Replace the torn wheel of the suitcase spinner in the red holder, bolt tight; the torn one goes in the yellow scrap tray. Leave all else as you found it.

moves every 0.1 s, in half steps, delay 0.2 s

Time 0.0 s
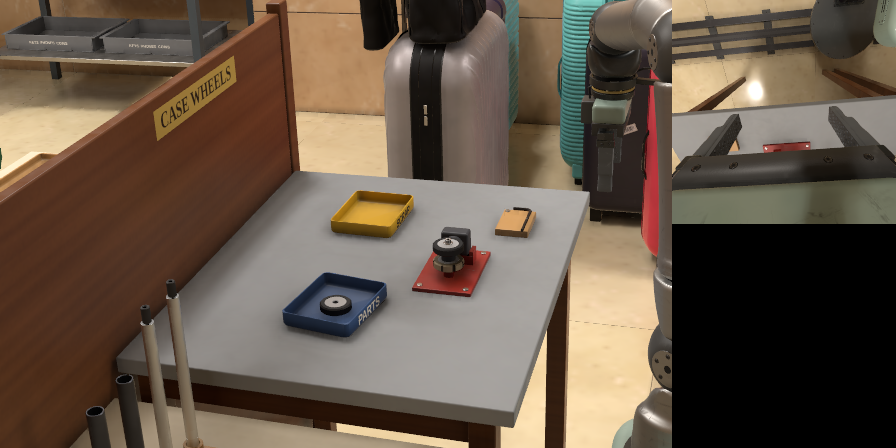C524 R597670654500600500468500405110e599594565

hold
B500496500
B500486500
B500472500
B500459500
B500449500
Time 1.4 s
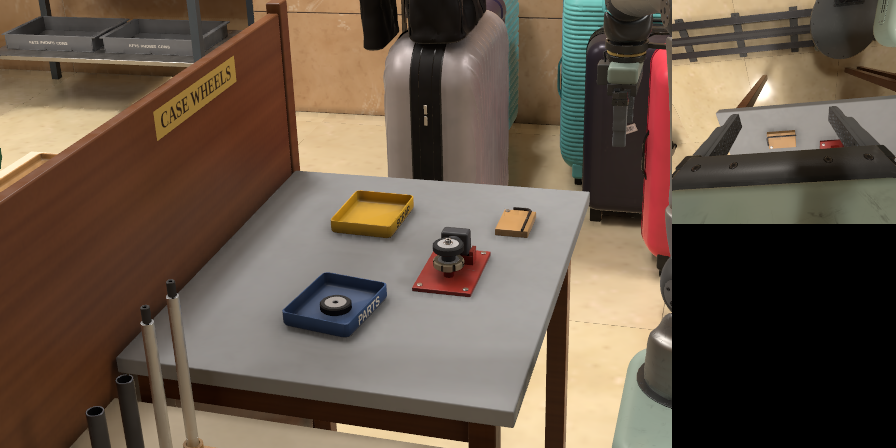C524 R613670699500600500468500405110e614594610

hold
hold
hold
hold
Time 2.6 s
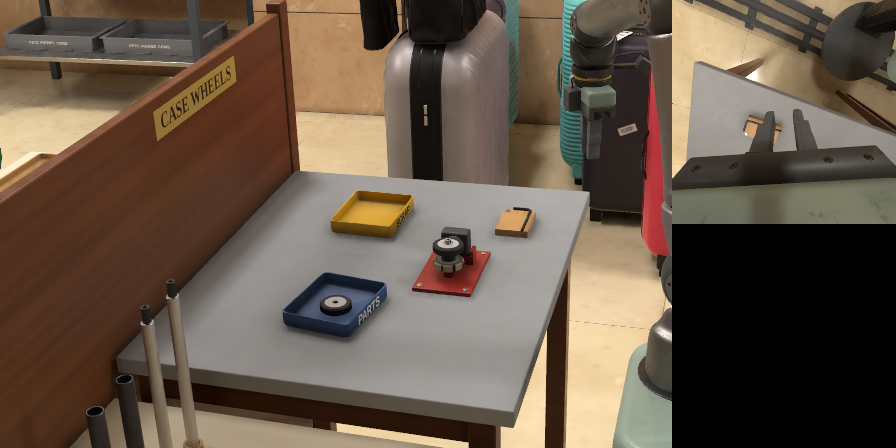C524 R599684707500600500521500402022e610596621

R437556514500418500500
R435556513500422500500
R440552510500434500500
R446546510500448500500
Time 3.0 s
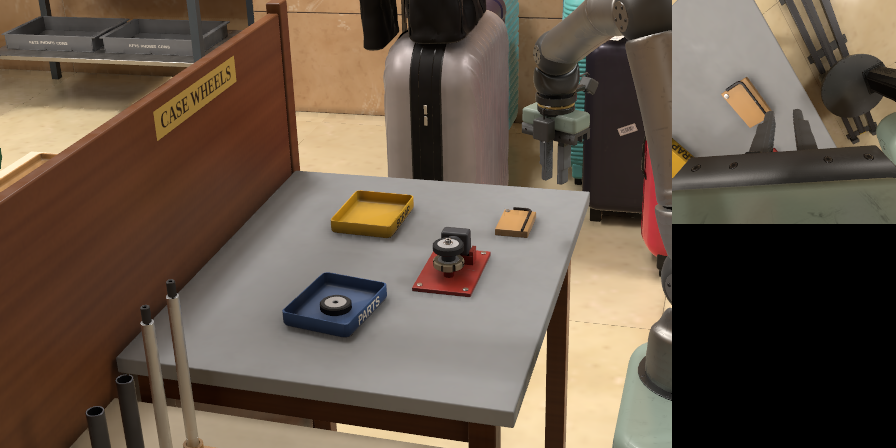C524 R585696710501600500575499434022e604599629

R462534509501466503500
R473522504501482503500
R489510501500492500500
hold
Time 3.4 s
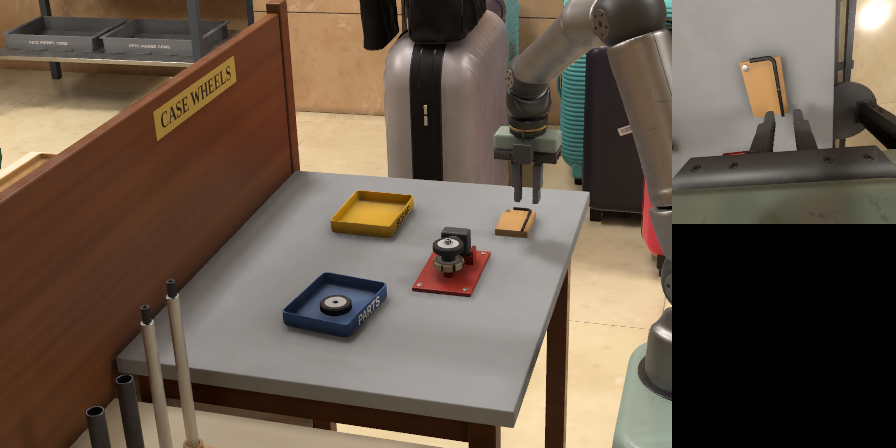C524 R574705712500600500593500464022e598602636

hold
R500498500
hold
hold
R501518504
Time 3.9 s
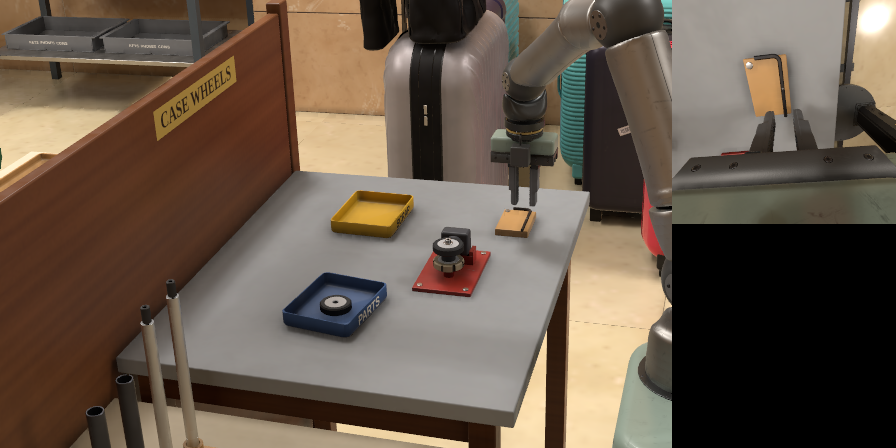C524 R573706712500600500594500466022e597603637

R504538508500498500500
R504546508
R504542508500498500500
R503530505
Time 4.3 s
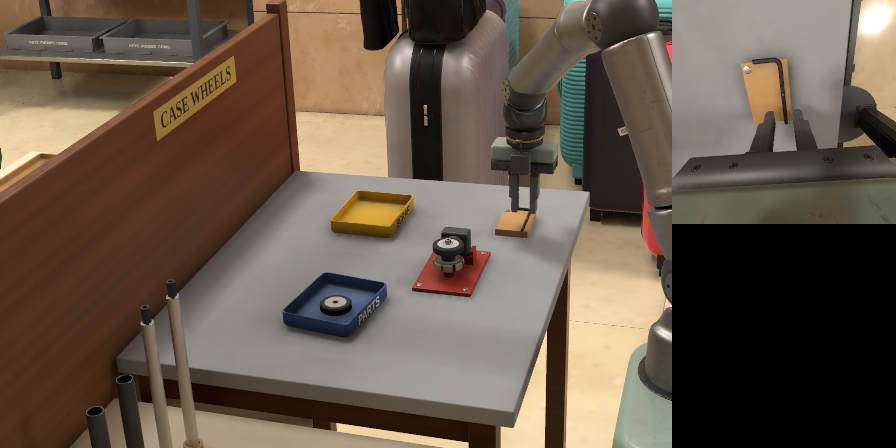C524 R574711713500600500594500467022e596604639

R501518503
R498508499
R498504499
hold
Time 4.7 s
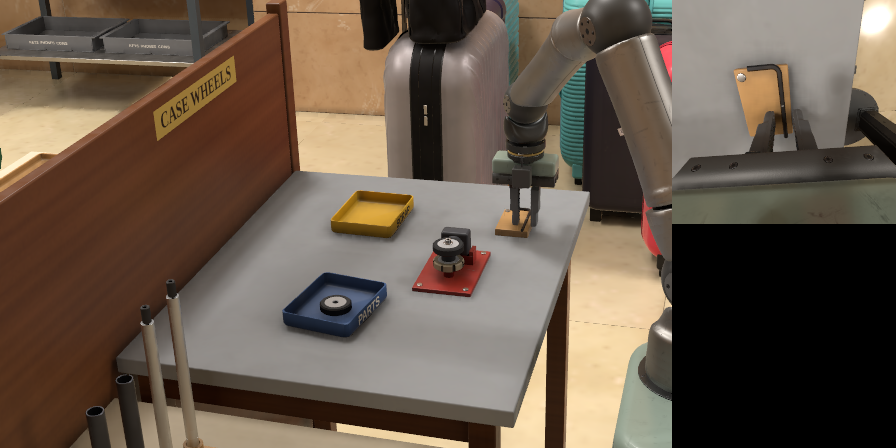C524 R574717714500600500595500467022e595606643

R500502500500500500478
hold
hold
hold
hold
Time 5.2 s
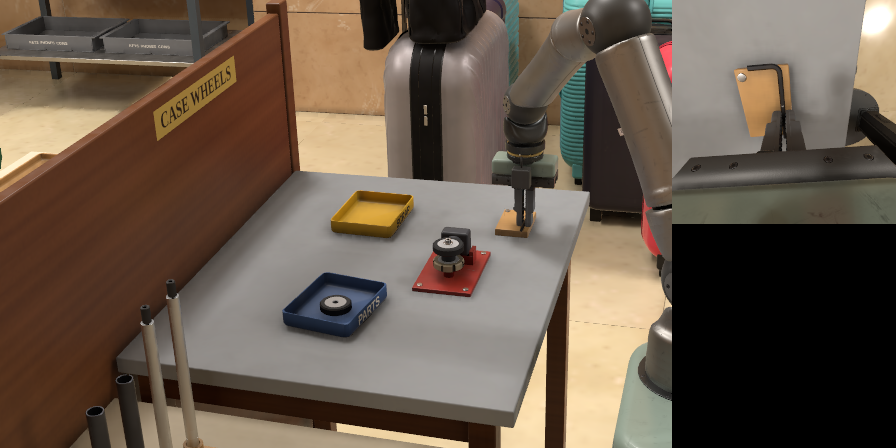C524 R574717714500600500595500467005e595607643

hold
R499482496501498498500
R497464491498494493500
R484454470495488482500
R472454449491482468500
R466458437491476457500
